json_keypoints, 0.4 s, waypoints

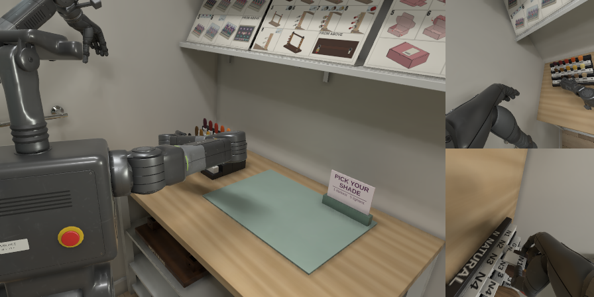R 610 -466 101, 33 -86 -39, 93 36 -2, 10, tips 17 29 106, 18 64 108, 6 45 63, -10 43 56, -22 42 51. L 512 -123 508, 7 -4 -100, -86 50 -8, 96, tips 15 12 123, 21 -106 124, 4 -106 125, -13 -107 122, -28 -104 102. Base. Camera -660 -179 650, 87 -30 -39, -31 -95 3
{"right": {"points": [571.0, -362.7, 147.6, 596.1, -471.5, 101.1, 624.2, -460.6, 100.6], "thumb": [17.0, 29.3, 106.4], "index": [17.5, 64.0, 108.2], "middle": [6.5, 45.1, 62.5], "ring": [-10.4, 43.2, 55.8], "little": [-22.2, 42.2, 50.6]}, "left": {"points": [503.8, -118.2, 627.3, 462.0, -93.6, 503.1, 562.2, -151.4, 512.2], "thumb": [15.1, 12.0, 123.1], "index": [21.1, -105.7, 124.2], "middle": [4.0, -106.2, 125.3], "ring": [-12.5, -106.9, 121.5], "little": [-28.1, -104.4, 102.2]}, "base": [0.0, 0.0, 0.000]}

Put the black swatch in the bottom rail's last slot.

{"right": {"points": [649.3, -351.8, 129.7, 680.8, -463.9, 98.9, 699.4, -456.8, 98.5], "thumb": [16.9, 35.9, 102.8], "index": [18.7, 56.8, 105.1], "middle": [6.5, 45.2, 62.4], "ring": [-10.8, 42.7, 55.6], "little": [-21.8, 42.2, 50.5]}, "left": {"points": [503.2, -117.8, 627.4, 461.6, -93.8, 503.1, 561.8, -151.5, 512.6]}, "base": [-0.1, -0.3, 0.001]}
